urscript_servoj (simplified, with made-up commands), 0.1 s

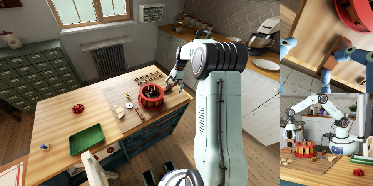R joints 26 34 76 5 62 -40, 514 -249 125, 0 1 -100, 98 21 0, 63, tips 0 -69 146, 23 11 132, -22 11 132. Torso joints 237. Base. Camera 50 184 664, 64 -22 -73, -33 -94 0
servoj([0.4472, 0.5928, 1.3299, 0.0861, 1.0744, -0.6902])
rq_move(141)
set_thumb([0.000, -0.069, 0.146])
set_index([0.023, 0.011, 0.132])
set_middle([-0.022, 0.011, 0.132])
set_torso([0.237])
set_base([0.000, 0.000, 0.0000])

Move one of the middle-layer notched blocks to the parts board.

servoj([0.4527, 0.6612, 1.3610, 0.0932, 0.9742, -0.6798])
rq_move(168)
set_thumb([0.000, -0.069, 0.147])
set_index([0.019, 0.011, 0.130])
set_middle([-0.018, 0.011, 0.130])
set_base([0.000, 0.000, 0.0001])
